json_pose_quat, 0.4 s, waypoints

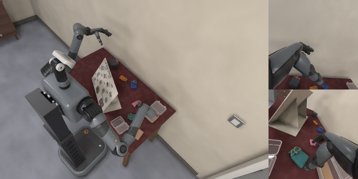R 445 -323 119, -12 13 -98, 63 77 3, 81, tips 17 -2 124, 28 95 125, 6 95 125, -13 40 66. L 572 199 507, 25 -75 -62, -97 -19 -16, 96, tips 17 13 122, 29 -106 123, 6 -107 125, -18 -107 121. Base. Camera -212 -679 1476, 48 32 -81, 66 -74 10
{"right": {"position": [0.445, -0.323, 0.119], "rotation": [0.078, -0.334, -0.939, -0.043], "gripper": 0.081, "thumb": [0.017, -0.002, 0.124], "index": [0.028, 0.095, 0.125], "middle": [0.006, 0.095, 0.125], "ring": [-0.013, 0.040, 0.066]}, "left": {"position": [0.572, 0.199, 0.507], "rotation": [0.219, 0.671, -0.598, 0.379], "gripper": 0.096, "thumb": [0.017, 0.013, 0.122], "index": [0.029, -0.106, 0.123], "middle": [0.006, -0.107, 0.125], "ring": [-0.018, -0.107, 0.121]}, "base": [0.000, 0.000, 0.000]}

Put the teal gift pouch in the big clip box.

{"right": {"position": [0.417, -0.301, 0.076], "rotation": [0.100, -0.428, -0.896, -0.060], "gripper": 0.079, "thumb": [0.017, -0.001, 0.124], "index": [0.028, 0.094, 0.125], "ring": [-0.013, 0.041, 0.064]}, "left": {"index": [0.029, -0.106, 0.124]}}
